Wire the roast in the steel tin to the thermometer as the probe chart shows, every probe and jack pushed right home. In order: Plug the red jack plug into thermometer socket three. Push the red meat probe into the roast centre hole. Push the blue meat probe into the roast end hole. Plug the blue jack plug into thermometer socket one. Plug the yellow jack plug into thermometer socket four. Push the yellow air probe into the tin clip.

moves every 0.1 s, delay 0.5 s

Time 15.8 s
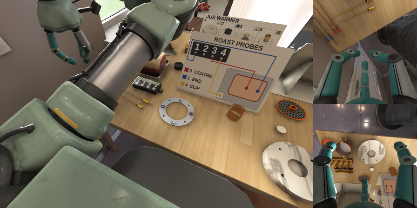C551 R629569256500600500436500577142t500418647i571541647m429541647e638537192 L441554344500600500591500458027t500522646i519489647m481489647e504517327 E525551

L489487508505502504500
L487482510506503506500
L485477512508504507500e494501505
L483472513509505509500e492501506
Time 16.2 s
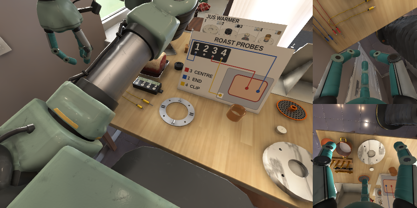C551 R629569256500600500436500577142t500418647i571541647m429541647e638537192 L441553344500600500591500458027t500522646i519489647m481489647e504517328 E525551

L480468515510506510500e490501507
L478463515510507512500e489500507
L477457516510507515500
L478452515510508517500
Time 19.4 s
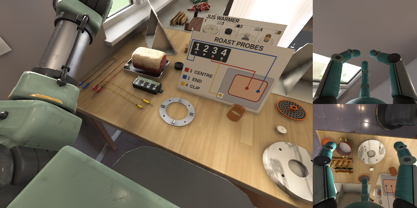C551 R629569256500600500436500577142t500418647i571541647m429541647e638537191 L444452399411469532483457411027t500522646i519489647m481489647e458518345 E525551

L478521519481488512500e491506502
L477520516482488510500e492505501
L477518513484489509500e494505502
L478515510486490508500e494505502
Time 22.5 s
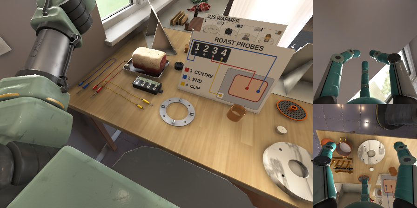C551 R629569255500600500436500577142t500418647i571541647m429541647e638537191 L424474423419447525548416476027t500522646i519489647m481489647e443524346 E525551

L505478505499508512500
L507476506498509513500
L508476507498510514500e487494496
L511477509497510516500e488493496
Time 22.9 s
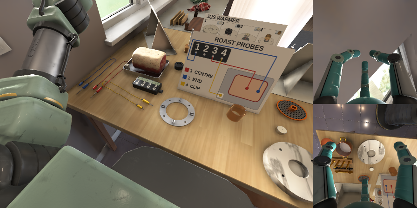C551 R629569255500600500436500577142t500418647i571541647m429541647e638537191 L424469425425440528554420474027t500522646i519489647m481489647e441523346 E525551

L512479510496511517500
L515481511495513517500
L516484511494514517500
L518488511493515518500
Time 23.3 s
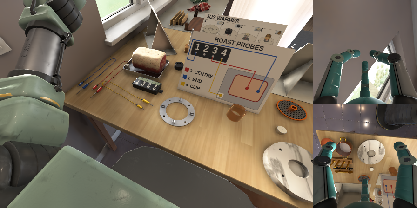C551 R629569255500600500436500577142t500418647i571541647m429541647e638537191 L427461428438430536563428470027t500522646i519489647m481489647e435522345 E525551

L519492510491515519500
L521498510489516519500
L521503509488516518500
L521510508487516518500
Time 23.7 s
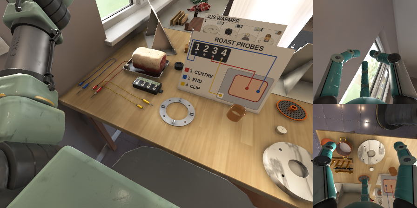C551 R629569255500600500436500577142t500418647i571541647m429541647e638537191 L434454433460422548571441463028t500522646i519489647m481489647e429520343 E525551

L520516507485516518500
L520522505484516518500
L518528502482516517500
L516534499481515517500e479498489
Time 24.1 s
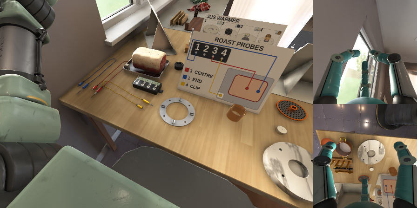C551 R629569255500600500436500577142t500418647i571541647m429541647e639537191 L442451438489422562576453455028t500522646i519489647m481489647e420519340 E525551

L513539496480514516500e479499488
L510543493480513516500
L507546490479512515500
L504549487478511515500e481505489
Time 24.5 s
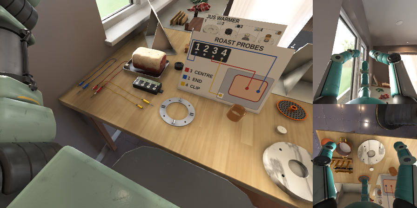C551 R629569256500600500436500577142t500418647i571541647m429541647e639537191 L451459442520436575575461447028t500522646i519489647m481489647e412520336 E525551

L501550484478510515500e482505489
L497552481478509515500e483507490
L495551479479508514500e484506489
L492550477479507513500e486506491
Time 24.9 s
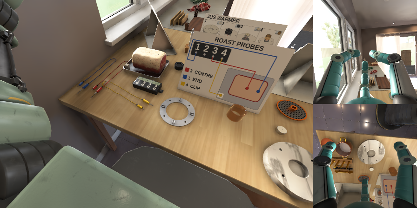C551 R629568256500600500436500577142t500418647i571541647m429541647e639537191 L457475441544463582574462444028t500522646i519489647m481489647e403520331 E525551

L489548477480506513500e487506490
L487546476481505512500e488506491
L486543475482504512500e489506492
L485540476484503511500
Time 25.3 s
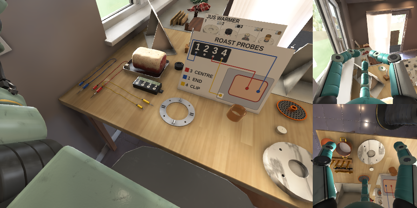C551 R629569256500600500436500577142t500418647i571541647m429541647e639537191 L457495436558496581574461445028t500522646i519489647m481489647e396522326 E525551

L485536477485502510500
L485533478486502510500
L486528479488502509500
L487524481490501508500
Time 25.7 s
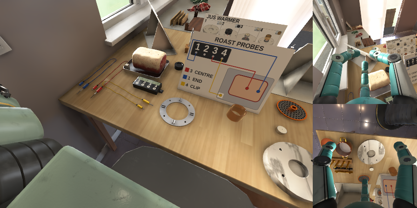C551 R629568256500600500436500577142t500418647i571541647m429541647e639537191 L453514427562525575577459450028t500522646i519489647m481489647e390524322 E525551

L488521483491501507500
L489516486492500506500
L491512488494501505500
L493509491496500503500
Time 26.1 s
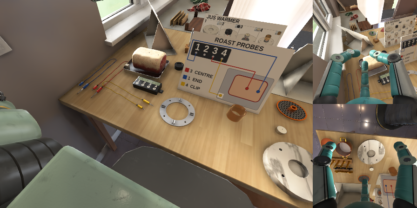C551 R630569256500600500436500577142t500418647i571541647m429541647e639537191 L448529419559546566581461456028t500522646i519489647m481489647e386527319 E525551

L496506493497500502500
L498502496
hold
hold
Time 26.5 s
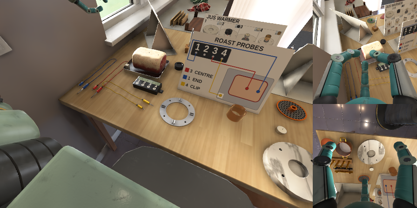C551 R630569256500600500436500577142t500418647i571541647m429541647e639537192 L443538413555558560583463459028t500522646i519489647m481489647e385528317 E525551

hold
hold
L500498499
L501498500
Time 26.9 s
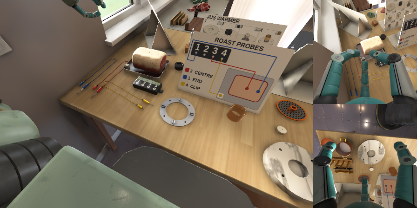C551 R630569256500600500436500577142t500418647i571541647m429541647e639537192 L442540411554562558584464460028t500522646i519489647m481489647e384528317 E525551

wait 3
L496507496497500502500
L492518494494499504500
L487533491488497506500
L483545489485496508500
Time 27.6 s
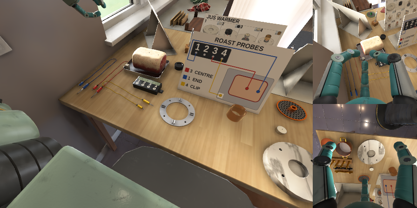C551 R630569256500600500436500577142t500418647i571541647m429541647e639537192 L442540412554562558584464460028t500522646i519489647m481489647e384528317 E525551

L481551488482496510500
L480554487482496511500
L481553487482495511500
L480554487482495512500
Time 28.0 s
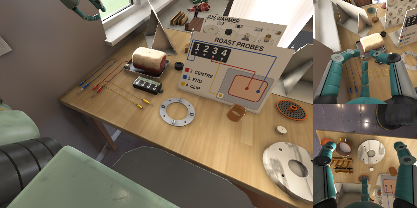C551 R630569256500600500436500577142t500418647i571541647m429541647e639537192 L439546410550568554586465464028t500522646i519489647m481489647e384529317 E525551

L480553488482494512500
L480554487483494512500
L481554487483494512500
L480554487483494512500
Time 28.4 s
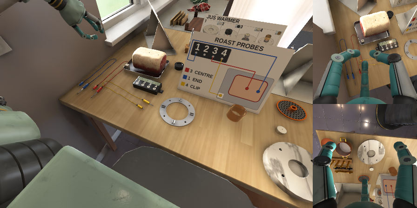C551 R630569256500600500436500577142t500418647i571541647m429541647e639537191 L432567406538584539592469477028t500522646i519489647m481489647e385531318 E525551

L480553487483494513500
L480552487484494514500e521513521
L480547487484494514500e523515521
L480540488486494513500e522517520
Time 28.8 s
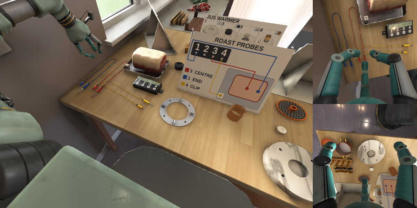C551 R630569256500600500436500577142t500418647i571541647m429541647e639537192 L424588401522596520597480490028t500522646i519489647m481489647e388533322 E525551

L484529490489496510500e518515515
L489520492493497507500e514511512
L494510495496499504500e509508507
Le506503504
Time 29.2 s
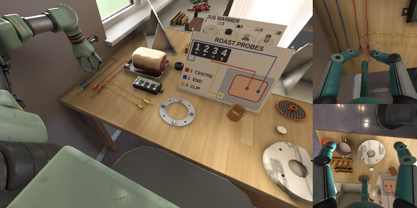C551 R629569256500600500436500577142t500418647i571541647m429541647e639537191 L416608396504600500600496500028t500522646i519489647m481489647e395537329 E525551

L500498498
hold
hold
L499504498500499500500
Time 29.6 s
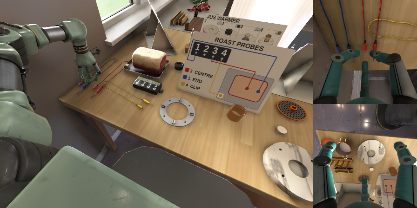C551 R629568256500600500436500577142t500418647i571541647m429541647e639537191 L411618393494599488600507505028t500522646i519489647m481489647e399541333 E525551

L498511497
L498518496500498500500
L498520496
L498518496
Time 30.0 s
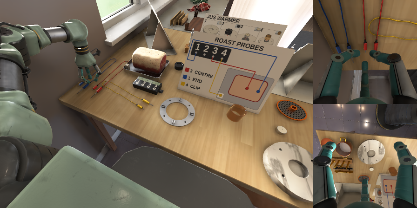C551 R629569256500600500436500577142t500418647i571541647m429541647e639537191 L411618393493599488600507504028t500522646i519489647m481489647e400541333 E525551

L499513498
L500506499
hold
L500499498
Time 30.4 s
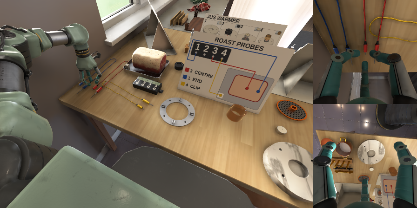C551 R629569256500600500436500577142t500418647i571541647m429541647e639537191 L410624392494599487600507506028t500522646i519489647m481489647e400544333 E525551

hold
hold
hold
L500500499
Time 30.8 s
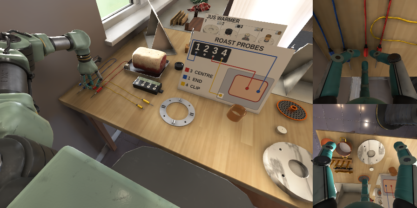C551 R629569256500600500436500577142t500418647i571541647m429541647e639537191 L410627391494599487600507506028t500522646i519489647m481489647e400546333 E525551

L500502499
L500504499500500499500
L500504499
L500504499
L500503499
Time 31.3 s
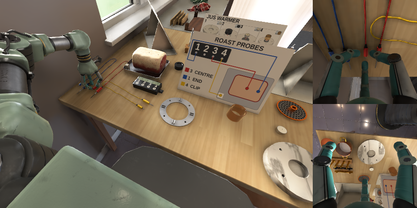C551 R629569256500600500436500577142t500418647i571541647m429541647e639537191 L410627391494599488600507506028t500522646i519489647m481489647e400546333 E525551

L500504499
L500503499
hold
L500498499i501500500
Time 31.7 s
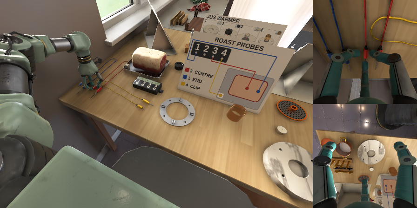C551 R629569256500600500436500577142t500418647i571541647m429541647e639537191 L410629391494599487600506506028t500522646i519489647m481489647e400547333 E525551

hold
L500499499
hold
hold
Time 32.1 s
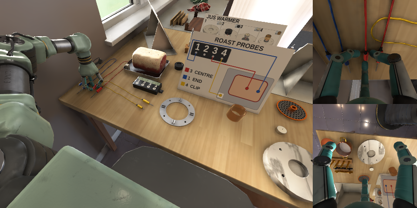C551 R629569256500600500436500577142t500418647i571541647m429541647e639537192 L410630392494599488600506506027t500521646i518489646m481489647e400547334 E525551

hold
L500495496
L499493495500500501500
L500494497
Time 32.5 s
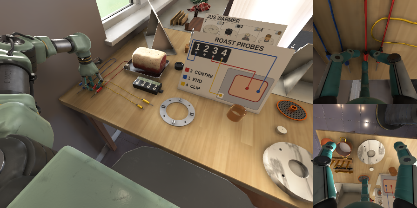C551 R629569256500600500436500577142t500418647i571541647m429541647e639537191 L410630392494599487600506506028t500521646i519489646m481489647e401547334 E525551

L501499500
L503502502
L503503501t500497500i497502500m504502499
L502503500t500496500i496502500m505503499
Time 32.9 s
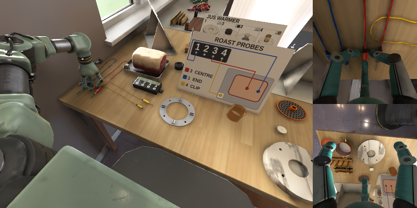C551 R629569256500600500436500577142t500418647i571541647m429541647e639537191 L410629391494599488600507506028t500522646i519489646m481489647e400546333 E525551

L501502499t500496500i496502500m505503500
L500502499t500496500i496502500m500500501
Lt500496500i496502500m499499500
Lt500496500i496503500
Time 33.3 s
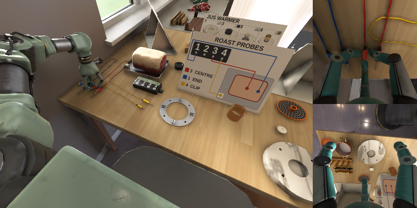C551 R629569256500600500436500577142t500418647i571541647m429541647e639537191 L411630391493599487600507506027t500521646i519489646m481489647e401547334 E525551

Lt500496500i496503500
L499502499t500496500i500501500
Lt500498499i496503498m504503499
Lt500493496i489508493m512507494
